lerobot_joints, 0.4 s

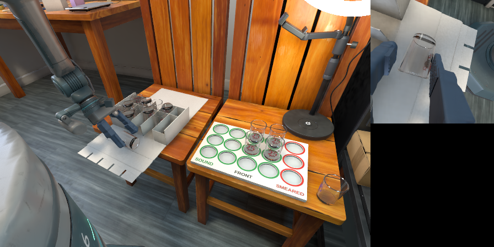R joints -76 77 89 -37 46 -16, 240 401 451, 33 -48 -81, -81 -58 2, 59. Torso joints 32. Base. Camera 249 -139 901, 31 72 -62, 90 -44 -7
{"j1.pos": -76.1, "j2.pos": 77.2, "j3.pos": 88.7, "j4.pos": -37.1, "j5.pos": 45.8, "j6.pos": -16.3, "grip.pos": 66, "t1.pos": 32.1, "forward.pos": 0.0, "left.pos": 0.0, "turn_left.pos": 0.0}

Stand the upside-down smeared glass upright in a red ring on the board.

{"j1.pos": -82.4, "j2.pos": 95.3, "j3.pos": 58.8, "j4.pos": -36.7, "j5.pos": 84.5, "j6.pos": -17.4, "grip.pos": 66, "t1.pos": 32.1, "forward.pos": 0.0, "left.pos": 0.0, "turn_left.pos": 0.0}
